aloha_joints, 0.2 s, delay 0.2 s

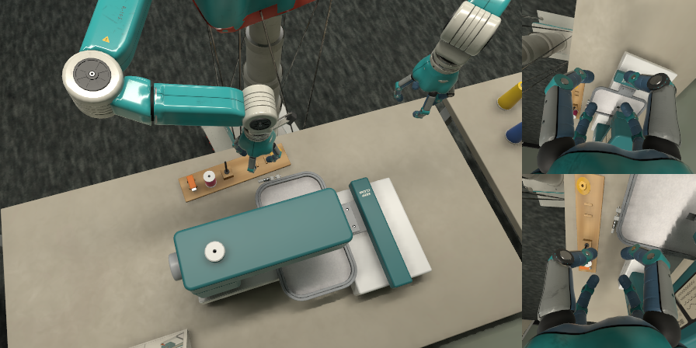R joints 66 58 -77 113 -102 78 -69, 404 -236 235, 0 -1 -100, 74 -67 1, 47, tips 0 -30 123, 30 0 123, 0 30 123, -30 0 123. L joints 90 39 -78 85 -83 87 119, 495 115 368, -1 0 -100, 57 82 0, 57, tips 0 35 123, 35 0 123, 0 -35 123, -35 0 123. Torso joints 587. Base. Camera 740 -420 1066, -32 19 -93, 46 89 2
[1.574, 0.681, -1.362, 1.481, -1.449, 1.513, 2.073, 0.45, 0.000, 0.035, 0.123, 0.035, 0.000, 0.123, 0.000, -0.035, 0.123, -0.035, 0.000, 0.123, 1.144, 1.021, -1.339, 1.971, -1.785, 1.364, -1.212, 0.37, 0.000, -0.030, 0.123, 0.030, 0.000, 0.123, 0.000, 0.030, 0.123, -0.030, 0.000, 0.123, 0.587, 0.000, 0.000, 0.000]

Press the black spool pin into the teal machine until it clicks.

[1.574, 0.678, -1.362, 1.479, -1.449, 1.513, 2.073, 0.45, 0.000, 0.035, 0.123, 0.035, 0.000, 0.123, 0.000, -0.035, 0.123, -0.035, 0.000, 0.123, 0.962, 1.147, -1.413, 2.116, -1.977, 1.236, -1.174, 0.37, 0.000, -0.030, 0.123, 0.030, 0.000, 0.123, 0.000, 0.030, 0.123, -0.030, 0.000, 0.123, 0.587, 0.001, 0.000, 0.000]
